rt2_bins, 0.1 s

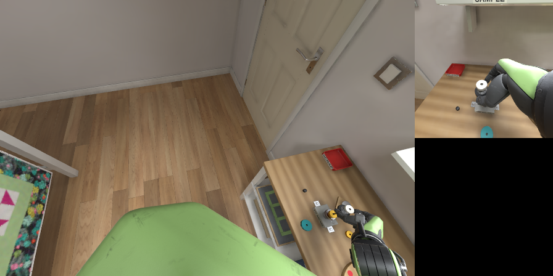R 413 -331 170, 45 30 -84, 55 -83 0, 19, tips 15 23 124, 15 70 125, 6 45 63, -10 42 56. Base. Camera 109 34 789, 44 26 -86, 51 -86 0

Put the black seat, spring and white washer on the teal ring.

0 117 136 119 128 127 141 244 128 128 128 128 128 128 128 128 128 128 128 128 128 128 128
